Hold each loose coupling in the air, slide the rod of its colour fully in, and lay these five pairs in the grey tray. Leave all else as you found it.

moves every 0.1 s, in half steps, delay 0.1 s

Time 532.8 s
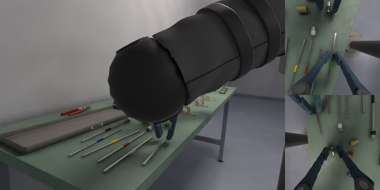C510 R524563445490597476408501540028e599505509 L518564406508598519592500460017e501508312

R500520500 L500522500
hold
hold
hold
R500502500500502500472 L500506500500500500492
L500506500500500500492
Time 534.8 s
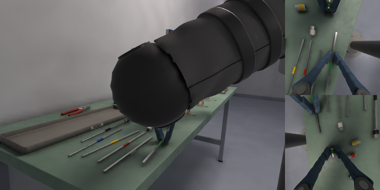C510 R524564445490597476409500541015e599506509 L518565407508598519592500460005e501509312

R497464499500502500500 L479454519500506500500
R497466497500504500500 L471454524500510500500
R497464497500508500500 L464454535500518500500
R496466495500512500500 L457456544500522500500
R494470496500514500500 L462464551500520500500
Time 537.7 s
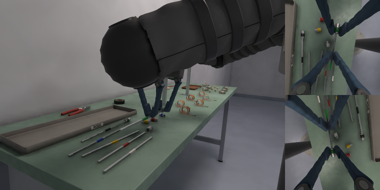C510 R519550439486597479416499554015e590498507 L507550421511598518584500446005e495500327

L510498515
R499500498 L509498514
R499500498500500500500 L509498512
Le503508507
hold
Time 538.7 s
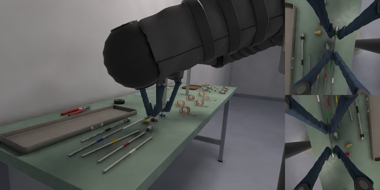C510 R519550439486597480416499555015e590498508 L509550424511598517584500445005e496500330

hold
hold
hold
R500500500500500500517
hold
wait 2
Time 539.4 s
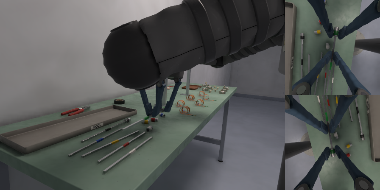C510 R519550439486597480416499555026e590498507 L509550423512598517583500445005e496501330

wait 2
R504492505
R510478515
R520462529 L496498501
R526448539 L488498507501500502500
R526446539 L476498516501500504500
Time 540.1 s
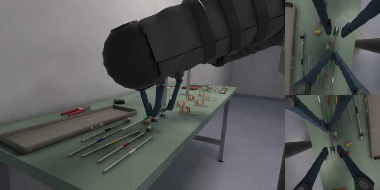C510 R520547441486597480416499555032e591496509 L509550423512598517583500445005e496501329

R521454533 L462498523502500506500
R512470521 L448498532505498507500
R506484511 L434498540506498511500
L422498549508500514500
L412498555509500518500
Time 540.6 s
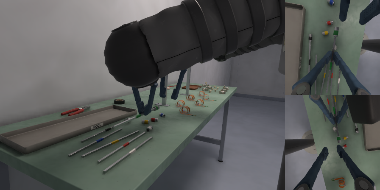C510 R524539447486597480416499555032e596490514 L500550428508598519584504445005e496500333

L407500559512500519500
L405500560512498521500e511512541
L405502560512498521500
L405504560512498521500
L402506558513500523500
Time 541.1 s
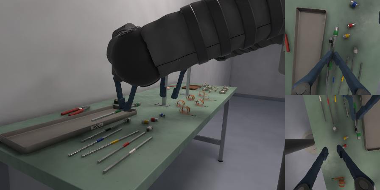C510 R524538447486597480416499555032e596490514 L481550440496596526582518446005e497501342

L402508558513500523500
L403512560513500523500
L405518560512498521500
L406526557509498518500
L412534555508498514500
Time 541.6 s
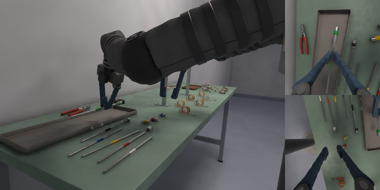C510 R524538447486597480416499555032e596490514 L461552453482592534579534449005e500501353

L424540548
L444544534
L464538522
L479532512
L488522507
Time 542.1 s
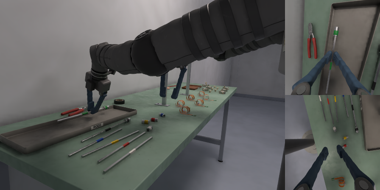C510 R524538447486597480416499555032e596490514 L446561462477590536577539450005e505499367

L493514503
L496510501501500502507
hold
L501502502
hold
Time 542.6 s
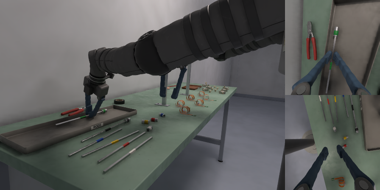C510 R524538447486597480416499555032e596490514 L445564463476590537577541450011e506499370

hold
hold
hold
hold
R496502495 L505482492
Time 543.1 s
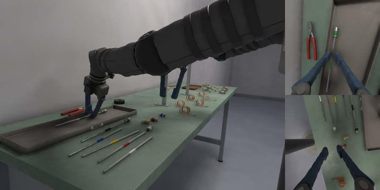C510 R524538447486597480416499555032e596490514 L445564463476590537577541450013e506499370

R490504491 L514464482500500500504
R483508483500498500500 L531448458
R476512477500496500500 L551444436499500496500
R470516473500494500500 L570450409496500491500
R468518467500492500496 L586458393494498485500e472514376
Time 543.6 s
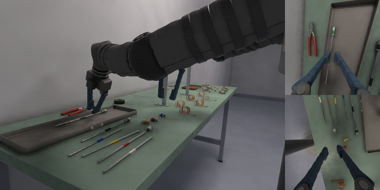C510 R522540445486597479416499554032e593490512 L449557458476590537577541451013e502501359

R466522468500492500500 L594472381492498479500
R466524466500492500500 L599482377489496476500
R466526466498492501500e468528465 L600492374488496473500
R466526468498492501500 L601498376486496473500
R469530469498492501500 L603506376485496471500
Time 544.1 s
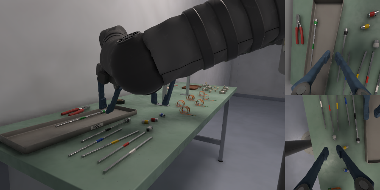C510 R515544438488597478413500549028e585494506 L468550434486594532582529451017e497504333

R470532471500492500500 L603510376485496471500
R472534472500492500500 L600516374484496470500
R476536475501492502500 L598522380485496471500
R480534480499494503500 L584528395487498477500
R485530484 L568528419491498482500
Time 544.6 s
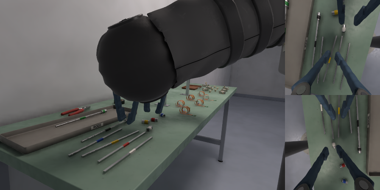C510 R508551432490597477410501543028e579499499 L489552407502597523587509452017e498501311

R490526491 L544526447
R494522496 L527522469
R497516497 L511514485497500497500
hold
hold
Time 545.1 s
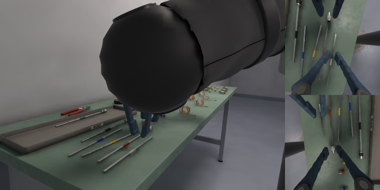C510 R506556430489597476409500542028e579503496 L498557396509598519588501453017e501502301

hold
hold
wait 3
R500520500500494500500 L501522502
R500538500500490500500 L501540502500502500500
R500550500 L500552500
